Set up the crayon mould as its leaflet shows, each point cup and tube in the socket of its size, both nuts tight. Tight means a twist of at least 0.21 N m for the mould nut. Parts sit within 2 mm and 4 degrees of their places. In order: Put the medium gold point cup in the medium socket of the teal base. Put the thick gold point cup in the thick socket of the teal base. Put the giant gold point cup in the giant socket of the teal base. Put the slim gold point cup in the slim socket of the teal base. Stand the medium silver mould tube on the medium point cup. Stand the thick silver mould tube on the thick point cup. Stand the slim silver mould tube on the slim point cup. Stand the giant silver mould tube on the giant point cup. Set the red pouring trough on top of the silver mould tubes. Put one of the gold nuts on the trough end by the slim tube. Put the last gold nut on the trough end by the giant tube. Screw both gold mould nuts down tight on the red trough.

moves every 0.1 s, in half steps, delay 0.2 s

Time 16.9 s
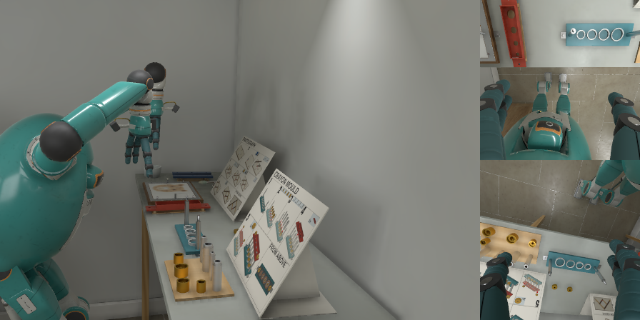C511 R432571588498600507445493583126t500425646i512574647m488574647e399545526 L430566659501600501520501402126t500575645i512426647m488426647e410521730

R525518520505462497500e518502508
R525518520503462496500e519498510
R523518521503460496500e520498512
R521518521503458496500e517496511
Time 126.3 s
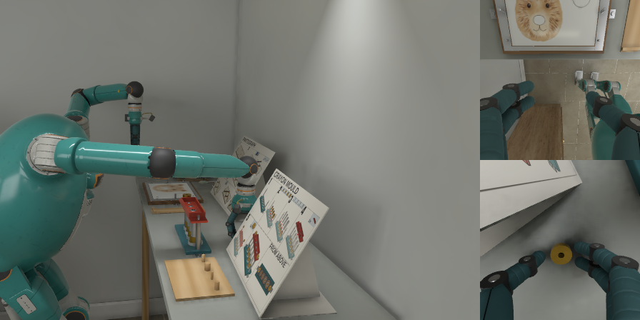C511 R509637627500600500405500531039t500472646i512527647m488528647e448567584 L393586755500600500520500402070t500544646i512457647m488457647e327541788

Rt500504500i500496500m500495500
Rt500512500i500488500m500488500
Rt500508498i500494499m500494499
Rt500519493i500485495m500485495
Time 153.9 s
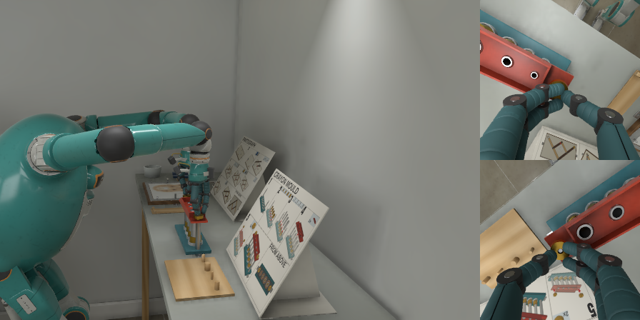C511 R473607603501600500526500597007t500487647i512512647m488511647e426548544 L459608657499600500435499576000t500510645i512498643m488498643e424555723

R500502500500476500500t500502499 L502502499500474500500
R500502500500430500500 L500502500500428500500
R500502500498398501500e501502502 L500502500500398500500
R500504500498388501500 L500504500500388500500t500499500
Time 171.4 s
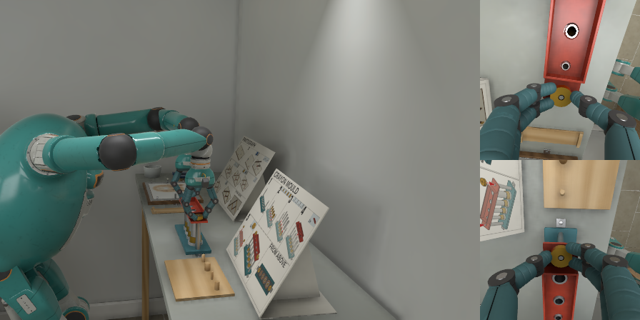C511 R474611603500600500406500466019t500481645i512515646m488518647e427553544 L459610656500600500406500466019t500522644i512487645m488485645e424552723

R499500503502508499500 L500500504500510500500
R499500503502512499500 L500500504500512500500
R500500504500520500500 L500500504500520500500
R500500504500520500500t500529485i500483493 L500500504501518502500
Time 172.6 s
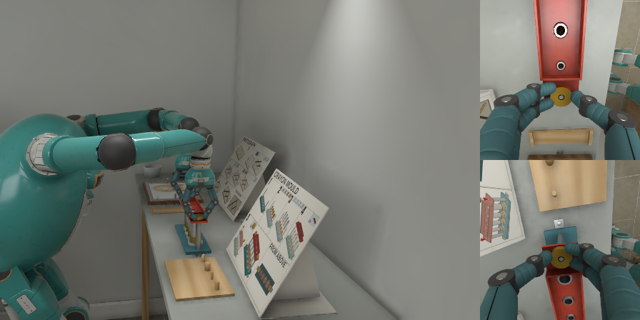C511 R474611603500600500402500482018t500481645i512514646m488519647e427553544 L459610656500600500402500480021t500523645i512487645m488484646e424553723

L501498502500446500500t500502500
L500500500500442500500i500498500m500498500
L500502500500446500500t500500499
Rt500528486i500485494 L500502500500462500500i500495500m500496500
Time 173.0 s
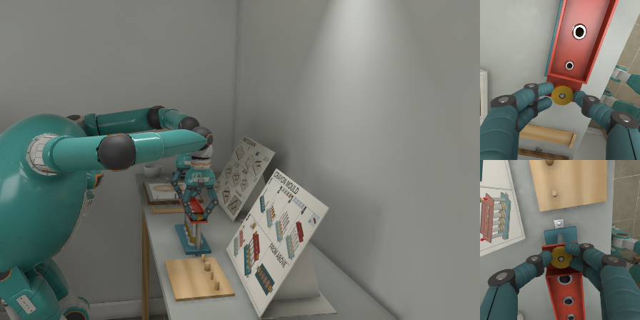C511 R474611603500600500402500482018t500481645i512514646m488519647e427553544 L459610656500600500413500451027t500527645i512483646m488481646e423551723

L500502500500478500500t500497501i500502501m500503501
L500502500500490500500t500490501
Lt500490501
Lt500498499i500501499m500502499
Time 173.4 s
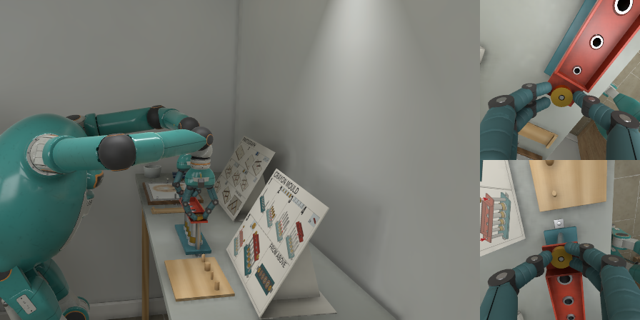C511 R474611603500600500402500482018t500481645i512514646m488519647e427553544 L459610656501600500428500431027t500525645i512482646m488481647e423550723

Lt500487494i500509496m500512495
Lt500476488i500518492m500520491
Lt500470484i500521490m500524489
Li500519491
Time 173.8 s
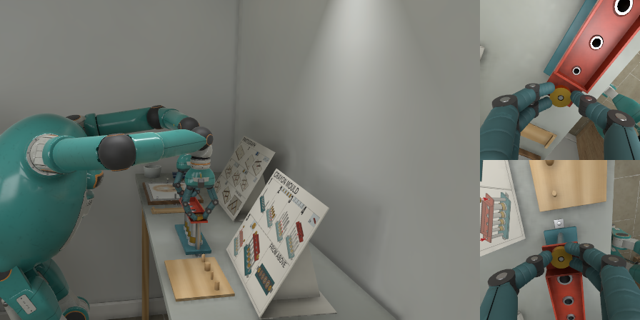C511 R474611603500600500402500482018t500481645i512514646m488519647e427553544 L459610656500600500428500430021t500522645i512486645m488483646e423550723

Lt500470484i500520491m500525489
Lt500470485
hold
L502498503500502500500
L502498503500510500500
L502498503500520500500
L502498503500526500500
L502500503500528500500
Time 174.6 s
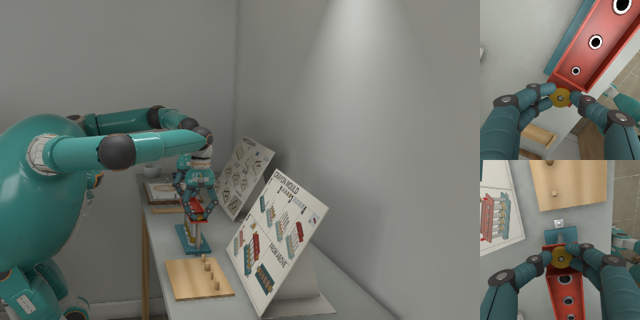C511 R474611603500600500402500482018t500481645i512514646m488519647e427553544 L459611656500600500426500433019t500521645i512487645m488484646e423551722

L502500503500528500500
L502498503500526500500
L502498503500526500500
L503500505500528500500
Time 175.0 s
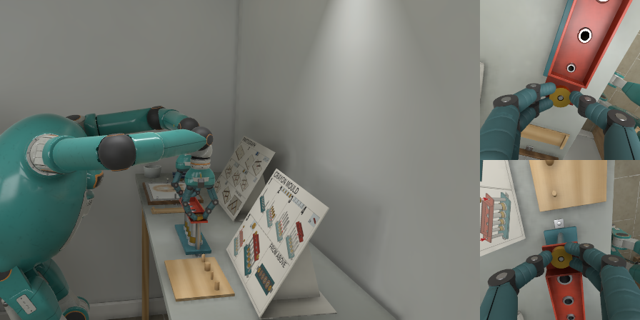C511 R474611603500600500402500482018t500481645i512514646m488519647e427553544 L459611656500600500414500449019t500521645i512486645m488484646e423551722

L503500505500528500500
L503498505500526500500
L501498506500526500500
Ri500486494m500472487 L501500506500526500500
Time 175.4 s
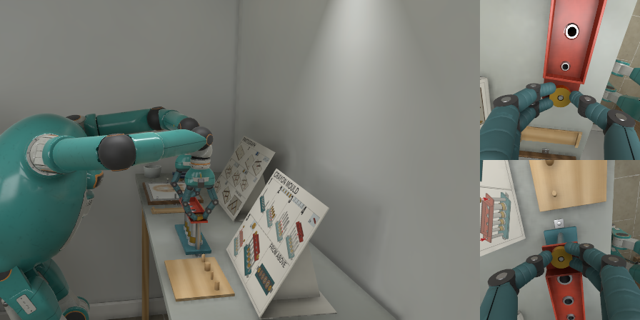C511 R474611603500600500402500482018t500481645i512514646m488519647e427553544 L459611656500600500406500466019t500521645i512486645m488484646e424552722

L503500505500516500500
hold
hold
R499498507t500521490i500489496m500478491 L503496505t500477490i500516494m500519492
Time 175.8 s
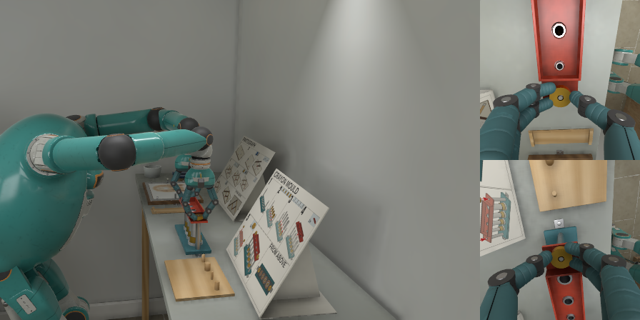C511 R474611603500600500402500482018t500481645i512514646m488519647e427553544 L459611656500600500402500482019t500521645i512486645m488484646e424552722

Rt500508498i500496499m500492498 L503492505t500492497i500506498m500507498
R499496507500496500500t500499500i500501500m500501500 L503492505500496500500t500501500i500499500m500499500
R499494507500490500500t500498500i500502500m500502500 L503492505500490500500t500502500i500498500m500498500
R499494507502486499500t500497500i500503500m500503500 L500492504500486500500t500502500i500497500m500497500
R500492504502486499500t500497499i500503499m500503499 L499492503500486500500t500502500i500497500m500496500
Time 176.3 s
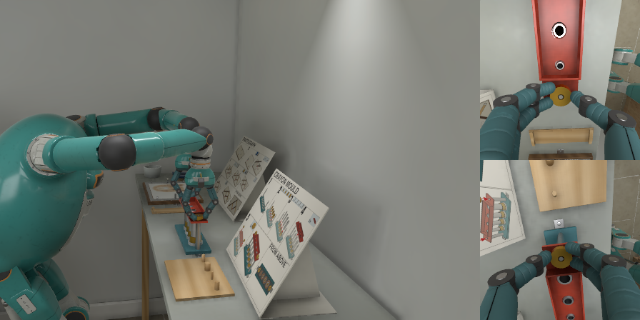C511 R474610603499600500402499481021t500480646i512515646m488520647e427553544 L459610656500600500402500481021t500523645i512485646m488483646e424552722

R500484500t500495500i500506500m500503500 L500484500500490500500i500496500m500496500
R501470497t500497500i500506499m500502500 L502474499500488500500t500497501i500502501m500504501
R504462486i500504500m500501500e494480497 L501478497500470500500m500504500
R510460472 L501488497500448500500t500496500m500505500
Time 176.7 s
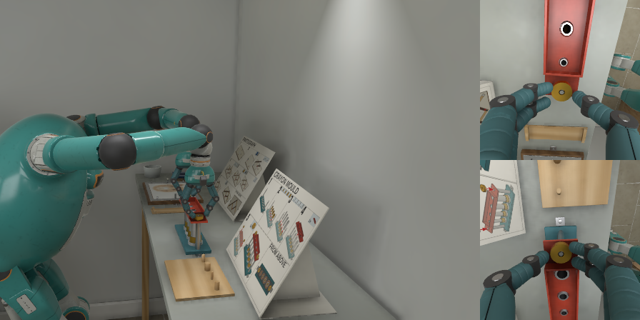C511 R474608603500600500404500473029t500476645i512521646m488524647e427552544 L459608657500600500404500472027t500525645i512482646m488480646e423551723

R517470452 L501496497500432500500t500494500i500505500m500506500
R521482438 L501498497500424500500t500494500i500505500
R520490445 L503496496500422500500t500495500i500505500m500505500
R514496463 L501496497500422500500t500495500i500503500
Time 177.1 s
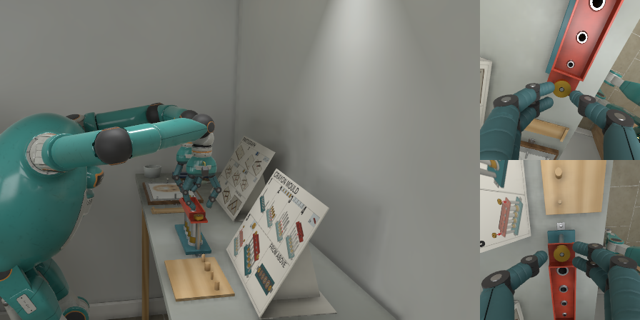C511 R476600597500600500404500473033t500475645i512525646m488524647e425549542 L459604656500600500420500440018t500521646i512485647m488485647e423548722

R505498481 L501496497500422500500t500495500
R502500495 L502496499500422500500t500497499i500503499m500503499e496484497
L502498499500422500500t500491496i500507497m500508497
L503496498500420500500t500498500i500499500m500501500
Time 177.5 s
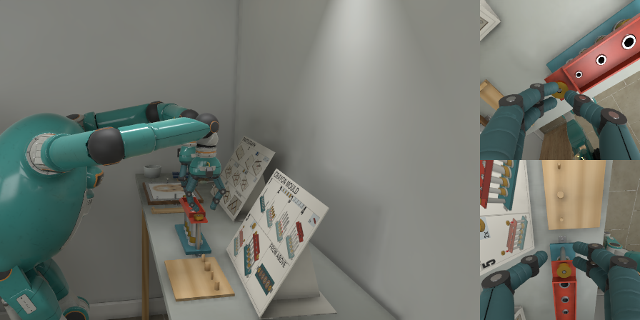C511 R479599589500600501404500473033t500474645i512525646m488524647e422549540 L460604656500600500467500406007t500514646i512490647m488489647e422546721

R500498500 L503494498500420500500i500498501m500498501
L501496497501422502500
L501496497500422500500
L501498497500422500500i500499500
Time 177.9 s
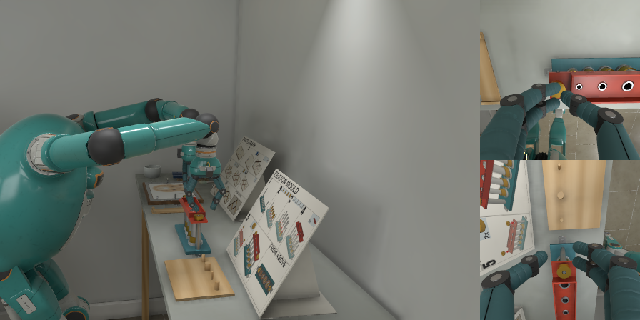C511 R479599588500600500404500473033t500475645i512525646m488524647e422549540 L460603655500600500526500404001t500510645i512492646m488492646e422543720

L502498499498422501500
L503496496498422501500
L503494498500420500500e495480491
L501496497501420502500
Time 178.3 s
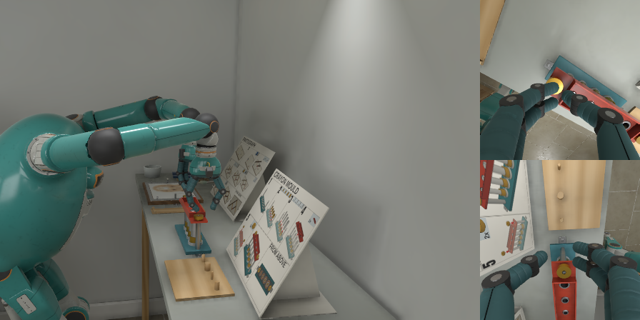C511 R479599588500600500404500473033t500475645i512525646m488524647e422549540 L460602655500600500576500435003t500511645i512490646m488490647e421541719

L501496497501422502500
L501496497500422500500
L502498499500422500500
L502496499500424500500
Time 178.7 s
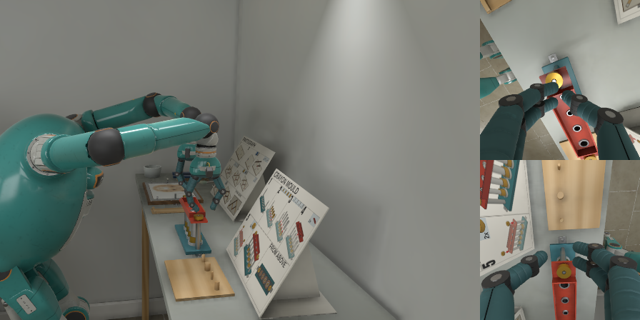C511 R479599588500600500404500473033t500475645i512525646m488524647e422549540 L461601654500600500599500489003t500511645i512490646m488490647e420538717

L503496496500428500500
L501496497500436500500
L502498499500452500500
L500500500498468501500
